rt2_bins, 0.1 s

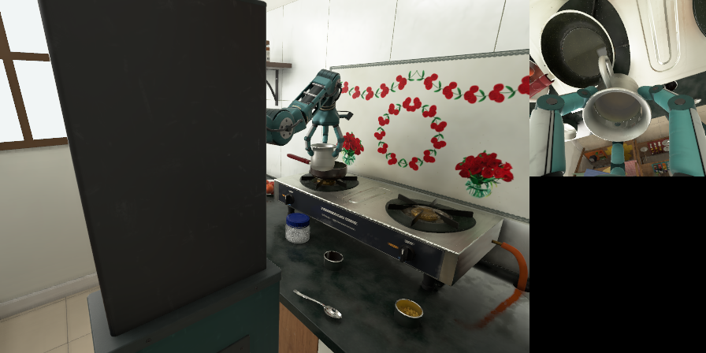R 219 -627 296, 0 -1 -100, -64 76 -1, 70, tips 0 -42 152, 36 21 152, -41 23 152. Base. Camera -434 101 503, 78 -56 -30, -58 -81 0

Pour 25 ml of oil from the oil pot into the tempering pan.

0 115 137 123 127 128 125 160 128 128 128 128 128 128 128 128 128 128 128 128
